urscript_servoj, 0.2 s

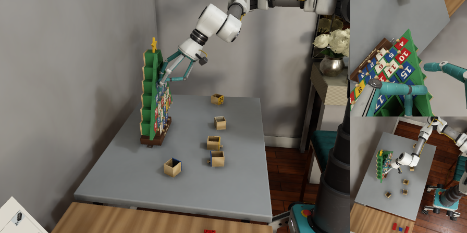R joints 93 33 -101 112 51 -69 78, 691 -22 241, 58 11 -81, 79 15 59, 57, tips 0 30 179, 33 19 199, -32 18 198. Torso joints 388. Camera 515 976 653, 12 -88 -47, -99 -12 -5
servoj([1.6252, 0.5745, -1.7693, 1.9517, 0.8983, -1.2036, 1.3633])
rq_move(172)
set_thumb([0.000, 0.030, 0.179])
set_index([0.033, 0.019, 0.199])
set_middle([-0.032, 0.018, 0.198])
set_torso([0.388])

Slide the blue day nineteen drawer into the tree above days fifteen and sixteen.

servoj([1.6401, 0.5965, -1.7741, 1.9783, 0.9434, -1.1927, 1.2803])
rq_move(166)
set_thumb([0.000, 0.029, 0.180])
set_middle([-0.035, 0.023, 0.199])
